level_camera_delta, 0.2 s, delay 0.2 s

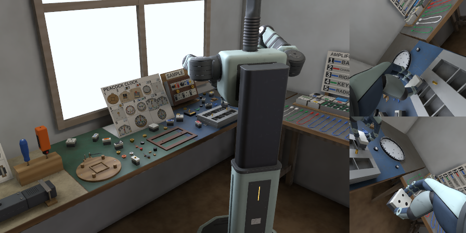R 464 680 1697, -1 100 0, 50 0 86, 40, tips 13 12 105, 20 64 105, 5 64 105, -9 36 47. L 310 718 1873, 1 100 0, -76 1 -65, 17, tips 13 -24 104, 20 -54 105, 5 -54 105, -8 -36 47. Base. Camera 800, -1 40 92, 100 2 0

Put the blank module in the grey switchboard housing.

R500500500500500500485t502523495i499488498m500489497r500499500 L500506500500500500485t502474490i498513496m499513494r500500500 B500500500
